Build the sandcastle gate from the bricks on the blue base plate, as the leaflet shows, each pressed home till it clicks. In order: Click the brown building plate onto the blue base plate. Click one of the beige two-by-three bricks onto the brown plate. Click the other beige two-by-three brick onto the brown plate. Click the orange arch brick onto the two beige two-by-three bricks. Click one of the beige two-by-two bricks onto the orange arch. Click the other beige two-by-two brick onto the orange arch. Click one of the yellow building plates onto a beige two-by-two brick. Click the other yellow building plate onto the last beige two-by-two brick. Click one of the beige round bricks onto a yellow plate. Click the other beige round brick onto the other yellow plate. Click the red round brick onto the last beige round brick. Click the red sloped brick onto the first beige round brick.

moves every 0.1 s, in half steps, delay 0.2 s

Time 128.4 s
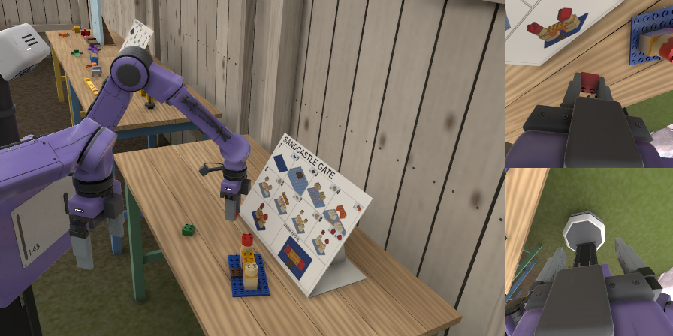C528 R436641421500600500472500404094e380592359 L496685523500600500464500407031e430579520

L537478428499546502500
L542490426499546502500
L541498423498546499500
L535500421498546499500
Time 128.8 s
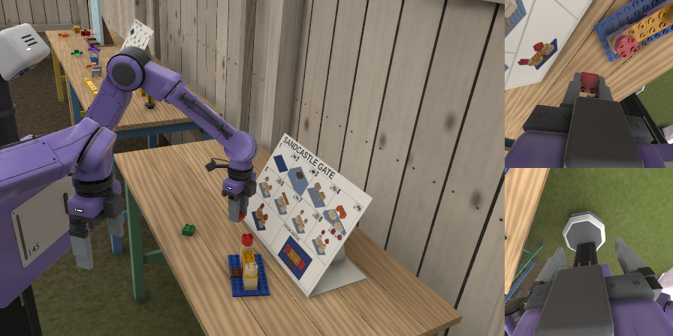C528 R436641421500600500472500404094e380592359 L502680511499600501439500420031e432581518

L528500419498546499500
L520498416500546500500
L516498414500546500500
L515498414498546499500
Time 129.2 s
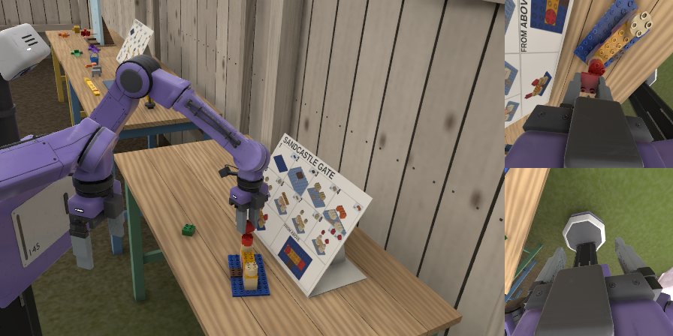C528 R436641421500600500472500404094e380592359 L507680498500600500422500438031e436583516

L513500413498546499500
L510502414498546499500
L509504418500544500500
L506510432500538500500
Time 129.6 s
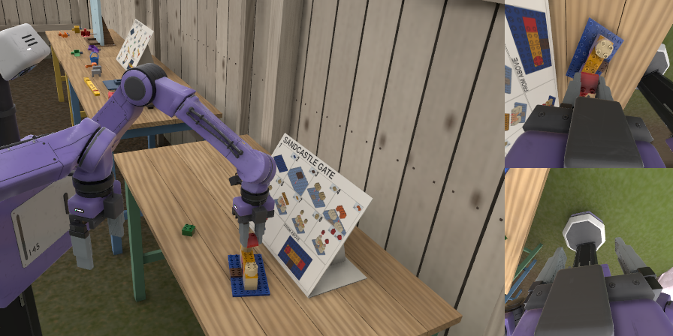C528 R436641421500600500472500404094e380592359 L510680481500600500406500466031e441588511

L503516450498530499500
L501518473498518499500
L500514489
L499510497
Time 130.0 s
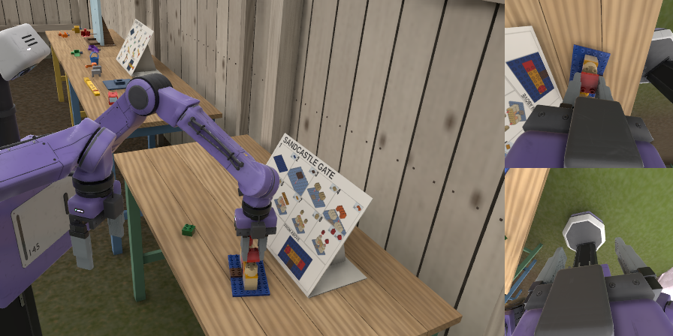C528 R436641421500600500472500404094e380592359 L511682471500600500401500485031e444591508

L498506499
L500504500
hold
hold
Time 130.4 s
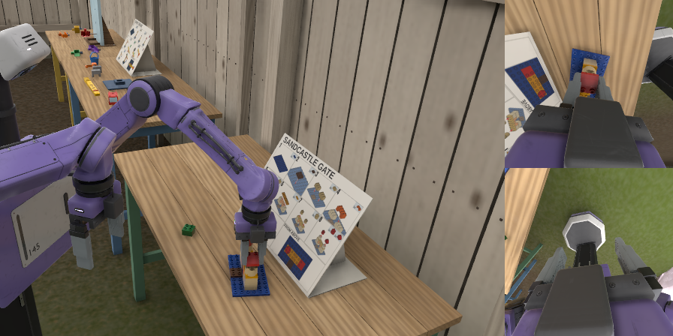C528 R436641421500600500472500404094e380592359 L510684471500600500401500486031e444592507

hold
L497502501500502500500
L497506501500504500500
L497508501
L500508500
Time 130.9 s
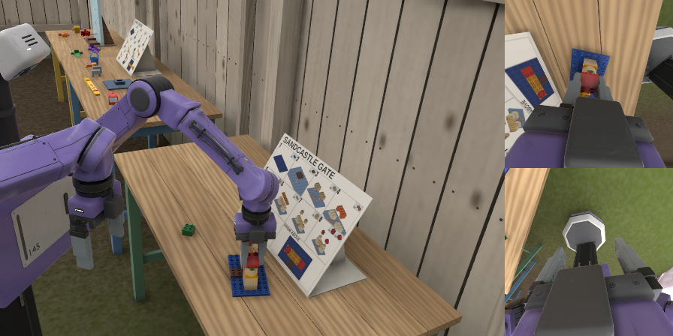C528 R436641421500600500472500404094e380592359 L510684471500600500401500487031e445592507

L500506500
L500504500
L500504500
L500504500
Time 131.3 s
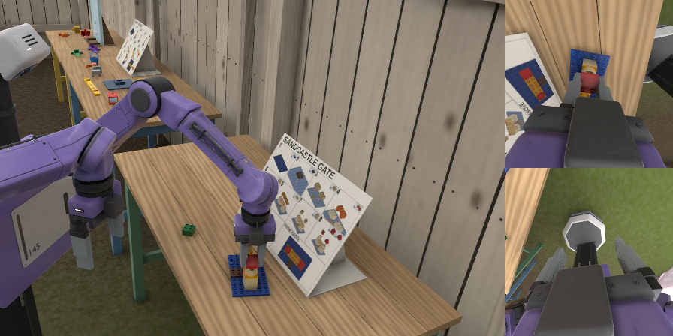C528 R436641421500600500472500404094e380592359 L510686471500600500401500488031e445593507

L500508500
L500512500
L500516500
L499520502
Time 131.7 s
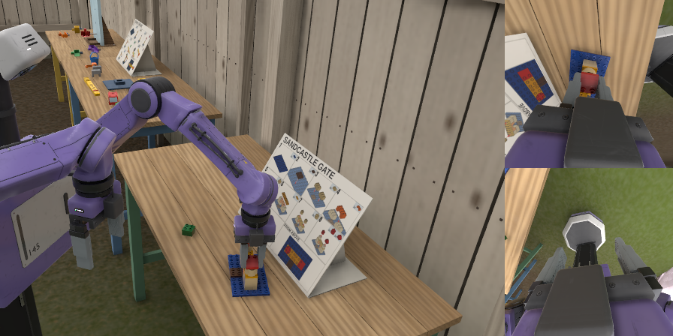C528 R436641421500600500472500404094e380592359 L510686471500600500401500488031e445593507

L499520502
L499516502
hold
hold
L500508500
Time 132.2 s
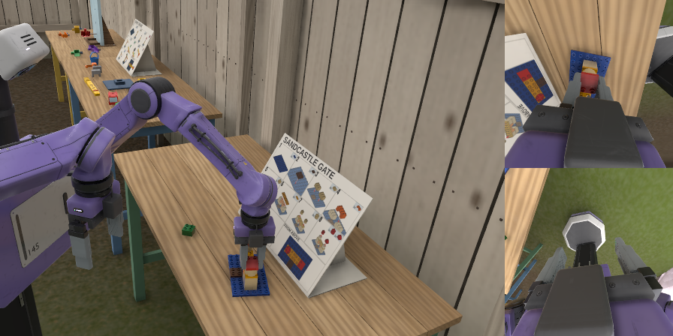C528 R436641421500600500472500404094e380592359 L510687471500600500401500488031e446594507

L500502500500500500517
L500500500
hold
hold
L497494501500500500522
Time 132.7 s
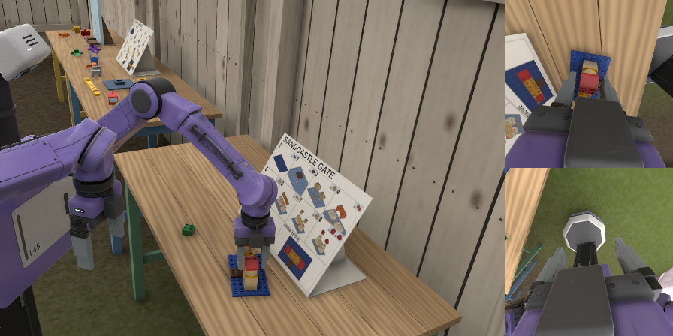C528 R436641421500600500472500404094e380592359 L510687471500600500401500488048e445593507

L500474500
L499448502
L495414502
L490394505
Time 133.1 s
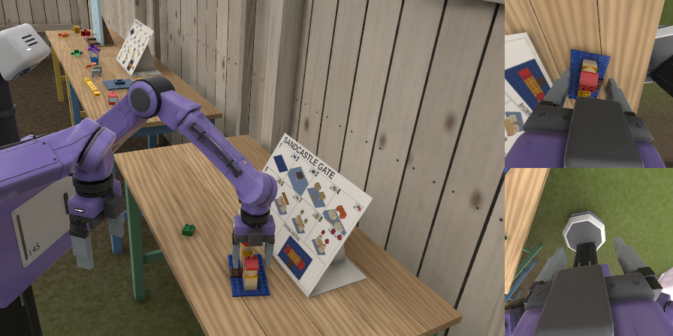C528 R437641421500600500472500404094e380592359 L510683471500600500401500488070e444592508

L483394506
L477410511
L466442517
L458472521e458470515
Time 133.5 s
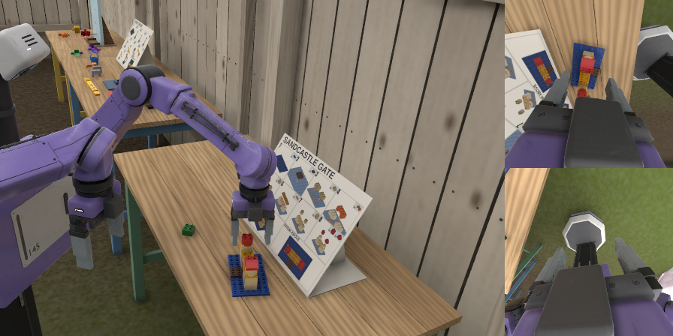C528 R436641421500600500472500404094e380592359 L508666472501600500401501488070e438586511

L459502519
L469518514
L482518508
L494510504
